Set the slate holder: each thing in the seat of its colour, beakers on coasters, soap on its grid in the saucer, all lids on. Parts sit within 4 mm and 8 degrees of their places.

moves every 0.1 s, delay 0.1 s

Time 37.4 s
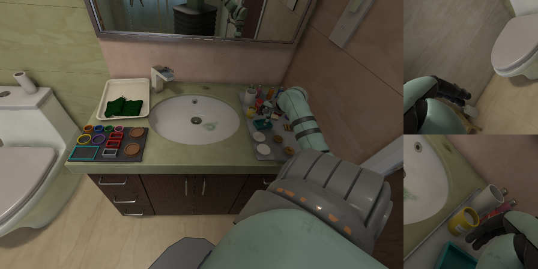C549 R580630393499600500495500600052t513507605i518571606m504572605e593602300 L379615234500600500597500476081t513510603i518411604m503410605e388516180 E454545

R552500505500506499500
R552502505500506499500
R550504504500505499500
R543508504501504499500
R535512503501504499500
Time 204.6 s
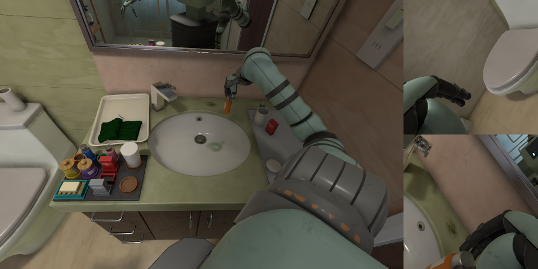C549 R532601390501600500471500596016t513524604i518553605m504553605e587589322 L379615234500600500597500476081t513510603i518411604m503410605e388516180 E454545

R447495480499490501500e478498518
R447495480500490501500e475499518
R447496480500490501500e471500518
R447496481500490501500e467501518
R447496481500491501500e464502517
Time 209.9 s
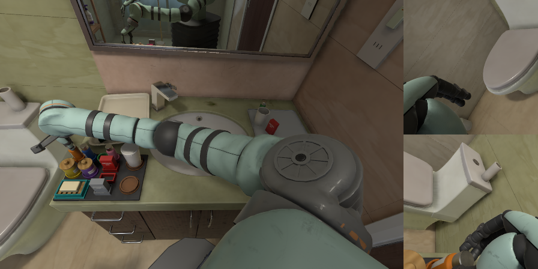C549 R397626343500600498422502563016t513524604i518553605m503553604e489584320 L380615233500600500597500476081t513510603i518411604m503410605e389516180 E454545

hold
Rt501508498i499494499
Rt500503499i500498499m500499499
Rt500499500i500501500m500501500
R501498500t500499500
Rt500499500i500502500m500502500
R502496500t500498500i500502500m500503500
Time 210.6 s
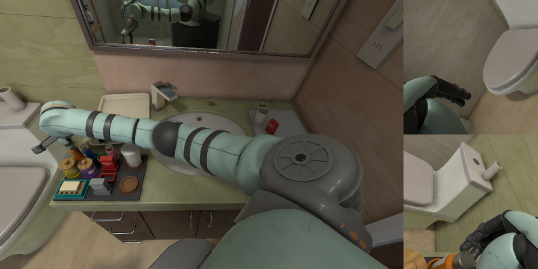C549 R397627343500600498422502563019t513522604i518554605m503554604e489584320 L380615233500600500597500476081t513510603i518411604m503410605e389516180 E454545

R502487500t500496500i500504500m500504500
R504479501t500498500i500502500m500502500
R513475506500499500500t500493500i500508500m500507501
R524475512500497500500t500489500i500512500m500512501e520499519
R536480519500496500500t500484500i500517500m500517501
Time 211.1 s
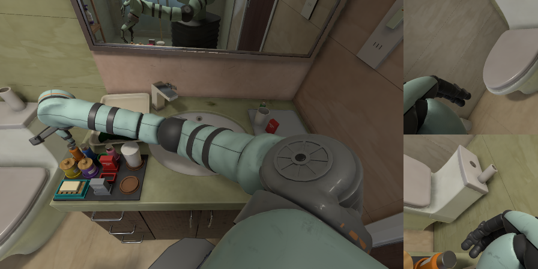C549 R400618345500600498421501562030t513518604i518560605m503560605e492583323 L380615233500600500597500476081t513510603i518411604m503410605e389516180 E454545

R545487523500496500500t500483500i500517500m500518500
R550493524499496500500
R551496524500497500500
R552500522500498500500
R552503520500498499500
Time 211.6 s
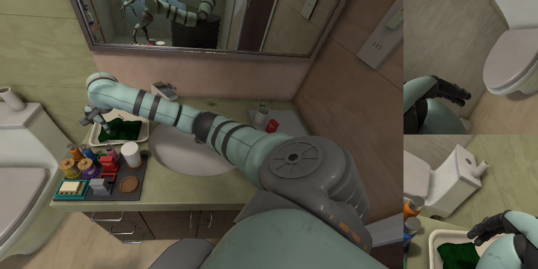C549 R424614357499600498417500556068t513499605i518579605m503580605e513588335 L379615233500600500597500476081t513510603i518411604m503410605e389516180 E454545

R553505518
R553506517
R554506515
R555505513500501500500
R555505511500502500500
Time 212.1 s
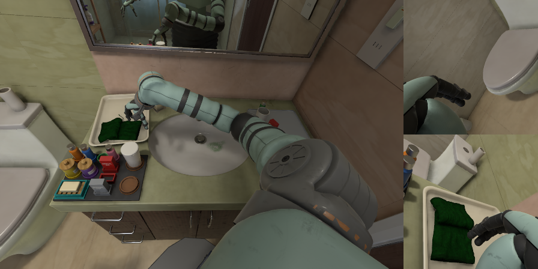C549 R453617366500600499417501555068t513499605i518579605m503580605e540591339 L379615233500600500597500476081t513510603i518411604m503410605e389516180 E454545

R555506509500503499500
R554506507499505499500
R554505505500506500500
R555505502500507500500
R555506500500508499500
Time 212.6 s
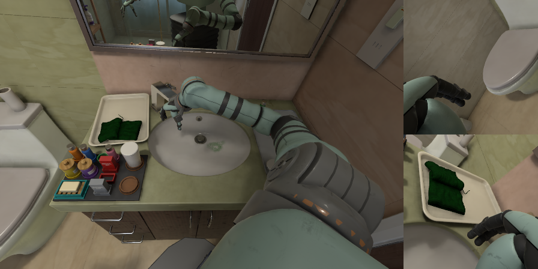C549 R483621370499600499422500562068t513499605i518579605m503580605e569588334 L379615233500600500597500476081t513510603i518411604m503410605e388516180 E454545

R555506498500508499500e543491477
R555505496500509499500e541492473
R554505494500511500500
R554505492500512500500
R554506490500513499500
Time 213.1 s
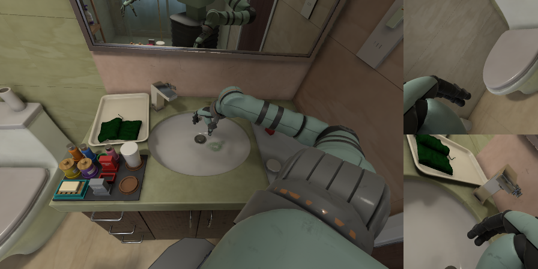C549 R513624368499600499434500575068t513499605i518579605m503580605e593582320 L379615233500600500597500476081t513510603i518411604m503410605e388516180 E454545

R554506488500514499500
R553506486500514499500e526501455
R553506485500515499500
R553506483500516499500
R552505481500516499500
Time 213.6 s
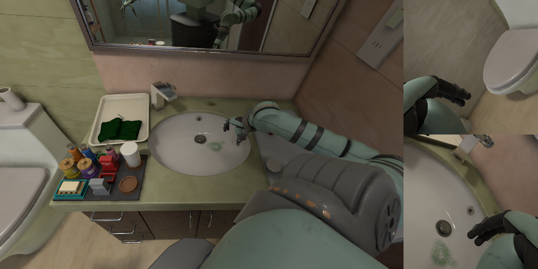C549 R542627362499600499456500590068t513499605i518579605m503580605e609580297 L379615233500600500597500476081t513510603i518411604m503410605e388516180 E454545

R552504479500517499500
R551503477500517500500
R550504476500517500500
R548506476500516499500e499500450
R542509477500515499500e490512453
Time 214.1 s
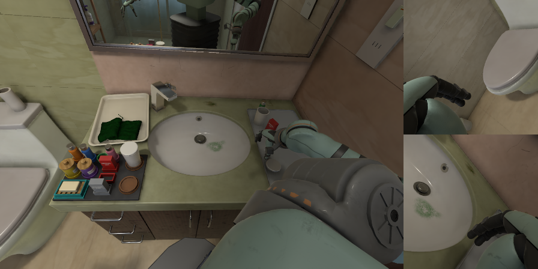C549 R569630350499600500485500599068t513499605i518579605m503580605e615577269 L379615234500600500597500476081t513510603i518411604m503410605e388516181 E454545

R533512481500512499500e486517461
R521517487500508499500e488514477
R510518494500505500500e491512489
R503511498
hold
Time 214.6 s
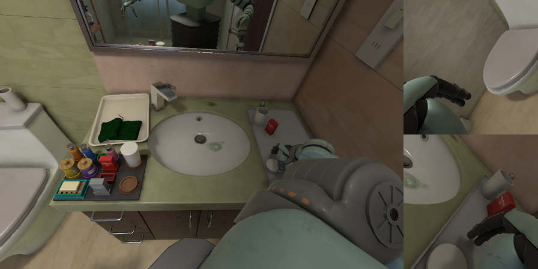C549 R582638343499600500502500600068t513499605i518579605m503580605e610584252 L379616234500600500597500476081t513510603i518411604m503410605e388516181 E454545

hold
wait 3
R499499500
hold
hold
hold
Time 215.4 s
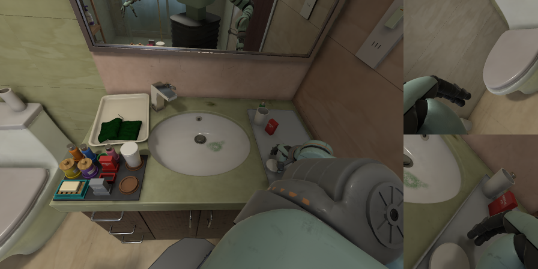C549 R582639343499600500502500600068t513499605i518579605m503580605e609585252 L379616234500600500597500476081t513510603i518411604m503410605e388516181 E454545

R500505499
R500511499500500499500
R500511500
R500510500t500503500i499497500m500497500
R501506499t500508500i499492500m500492500
